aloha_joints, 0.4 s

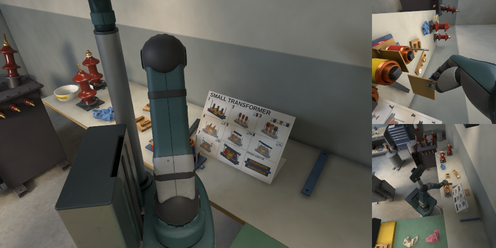R joints -90 16 129 -26 -56, 76 553 227, 49 54 -68, -67 74 10, 0, tips 16 39 124, 19 52 126, 4 53 125. Torso joints 598. Base. Camera 64 -385 814, 6 82 -57, 99 -10 -4
[-1.577, 0.278, 2.254, -0.460, -0.974, 0.00, 0.016, 0.039, 0.124, 0.019, 0.052, 0.126, 0.004, 0.053, 0.125, 0.598, 0.000, 0.000, 0.000]

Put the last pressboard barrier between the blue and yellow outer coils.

[-1.596, 0.140, 2.492, -0.578, -0.962, 0.00, 0.018, 0.057, 0.118, 0.020, 0.039, 0.121, 0.004, 0.049, 0.123, 0.598, 0.000, 0.000, -0.001]
